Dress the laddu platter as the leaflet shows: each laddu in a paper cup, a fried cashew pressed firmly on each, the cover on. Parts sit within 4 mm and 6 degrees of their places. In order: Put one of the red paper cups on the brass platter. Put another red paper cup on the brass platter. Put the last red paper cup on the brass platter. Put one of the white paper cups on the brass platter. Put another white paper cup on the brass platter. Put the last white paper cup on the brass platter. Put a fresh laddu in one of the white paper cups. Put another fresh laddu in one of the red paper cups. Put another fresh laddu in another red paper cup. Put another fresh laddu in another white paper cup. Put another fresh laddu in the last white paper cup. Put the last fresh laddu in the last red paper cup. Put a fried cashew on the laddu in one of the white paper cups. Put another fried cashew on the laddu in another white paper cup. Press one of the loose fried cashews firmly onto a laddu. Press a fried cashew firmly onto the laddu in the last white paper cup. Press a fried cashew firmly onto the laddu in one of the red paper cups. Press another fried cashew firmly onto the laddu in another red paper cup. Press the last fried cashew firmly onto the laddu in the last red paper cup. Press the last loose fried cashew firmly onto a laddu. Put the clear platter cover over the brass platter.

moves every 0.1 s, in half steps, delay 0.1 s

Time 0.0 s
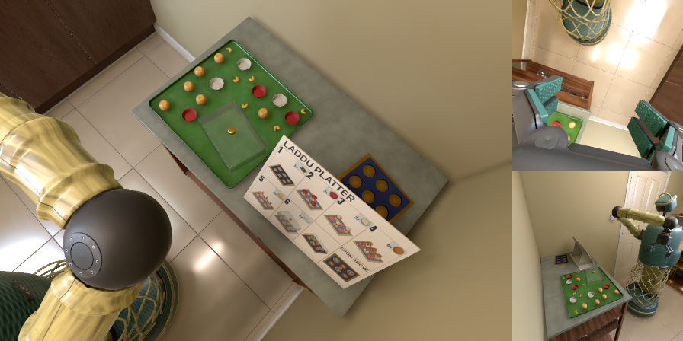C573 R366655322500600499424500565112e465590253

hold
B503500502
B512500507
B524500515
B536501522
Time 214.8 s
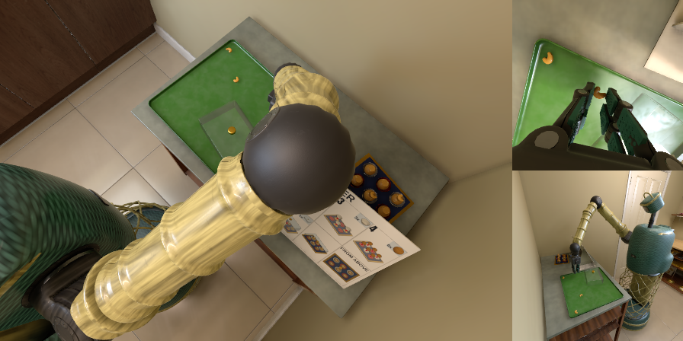C573 R533713353501600500442501419022e517571268

R575464460497470501500
R575476460498466499500
R573484461499464497500
R573490461501464498500e537524444
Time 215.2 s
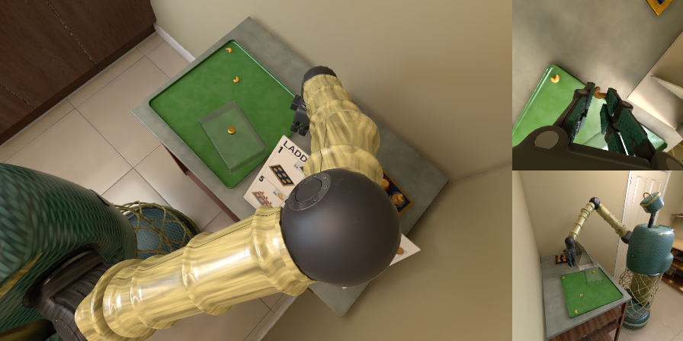C573 R547707346500600500460500408022e525574256

R571496460500464500500
R572498463498464499500
R572498463499464497500
R573498461501464498500
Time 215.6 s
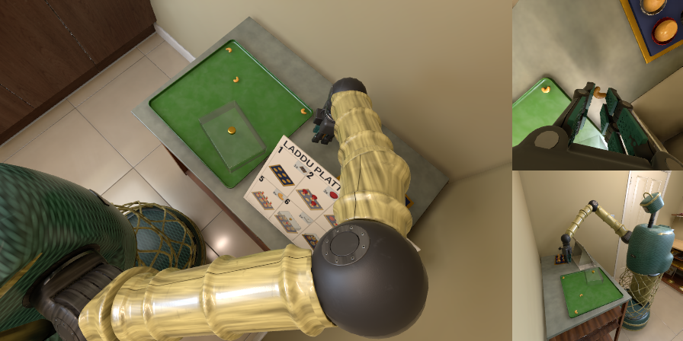C573 R563706338500600500487500401022e533580243

R571500460500464500500
R573500461500464500500
R573502461499464497500
R573504461499464497500
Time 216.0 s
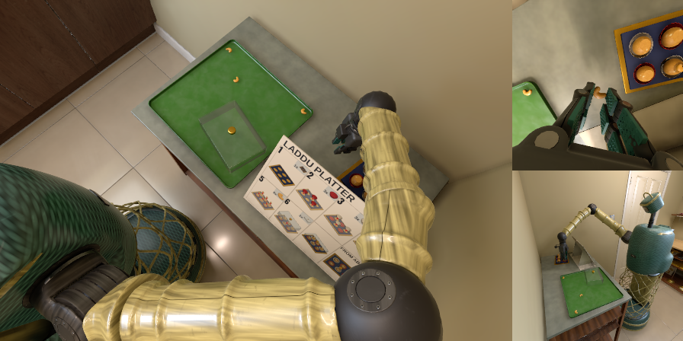C573 R581706328500600500517500401022e542590230

R572504463501464498500
R573508461500466500500
R576514458498468499500
R567520463499476497500
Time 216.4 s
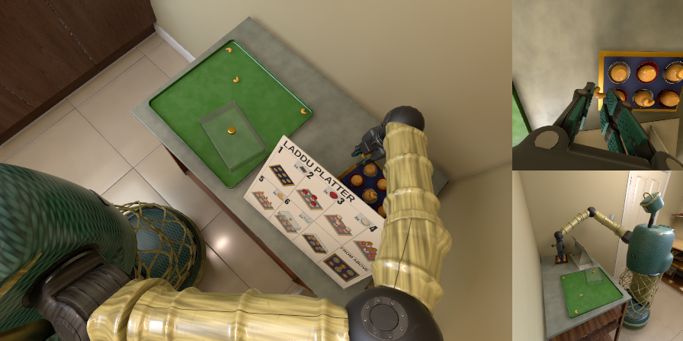C573 R595708321499600500539500408022e546597224

R550526473e511524494
R529528484e507516503
R510522496500500500500e505510504
R500516500
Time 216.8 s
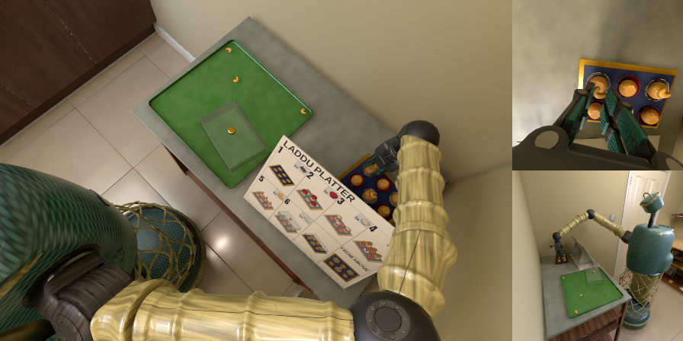C573 R605714315500600500546500411022e549603222

R497508501
R497502501
R497500501
hold
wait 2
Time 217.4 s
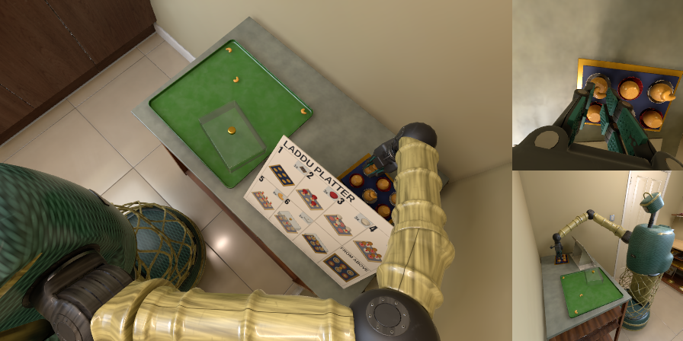C573 R605716316500600500546500411022e549604223

R497506501
R497512501500498500500
R499516502
R499514502
R497512501
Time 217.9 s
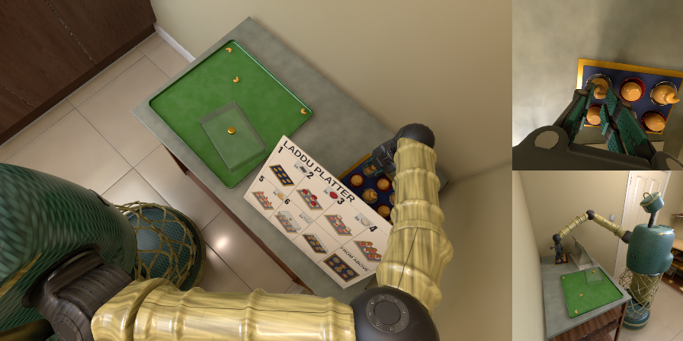C573 R605718316500600500547500412022e550605223

R498506499
R500502500
hold
hold
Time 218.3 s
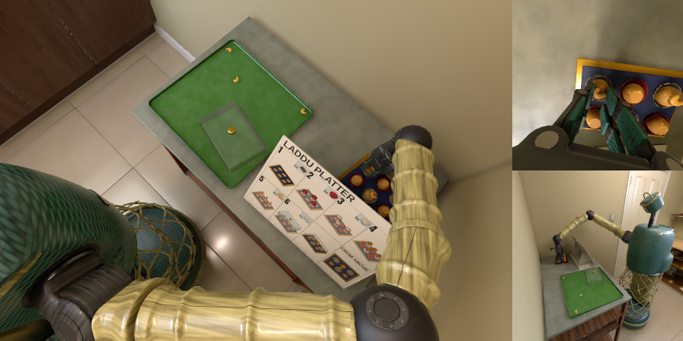C573 R605720316500600500547500412022e550606224

R497500501501500498512
hold
hold
hold
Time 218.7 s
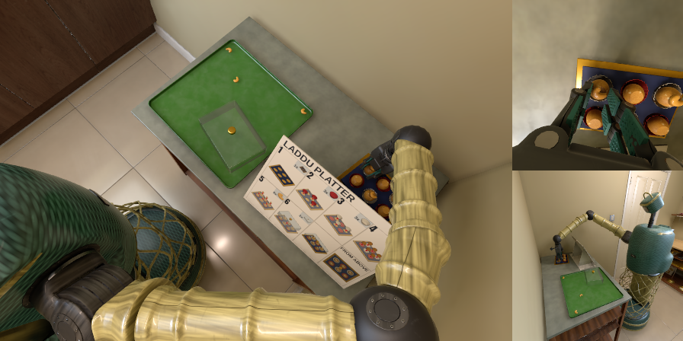C573 R605720316500600500547500412033e550606224

R498496499
R498482499
R498472499
R497478501
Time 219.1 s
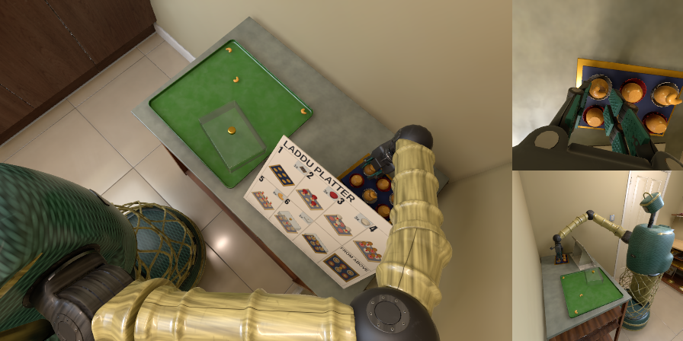C573 R605718316500600500547500412034e550605223

R495490502
hold
hold
R498498499500500500466
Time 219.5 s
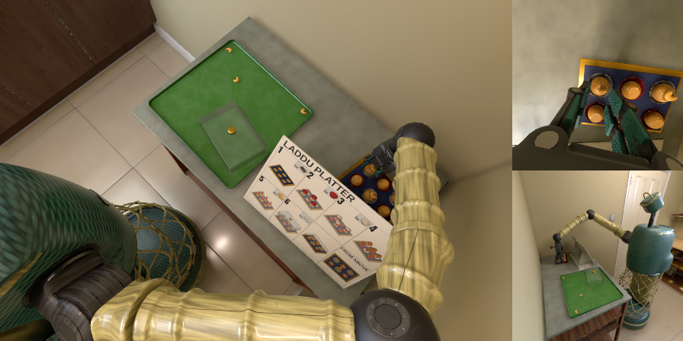C573 R604716316500600500547500412034e549604222

hold
hold
hold
R500500500
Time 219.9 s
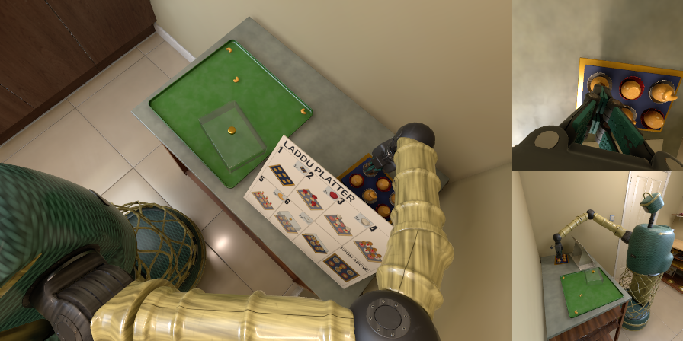C573 R604716316500600500547500412000e549604222

R500508500
R499518502
R497520501
R497516501
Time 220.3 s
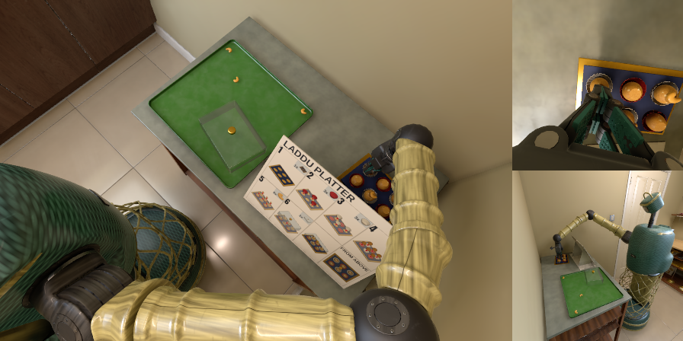C573 R604718316500600500547500412000e550605223

R498512499
R500514500
hold
hold
